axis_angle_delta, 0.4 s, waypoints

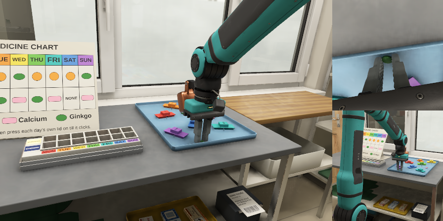R 606 -92 20, 0 0 -100, 5 100 0, 16. Camera 109 324 331, 81 -48 -34, -49 -87 5

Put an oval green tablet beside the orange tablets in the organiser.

position: 2.3 4.1 5.1; rotation: 0.01 0.01 1.00 5.5; gripper: 1.3
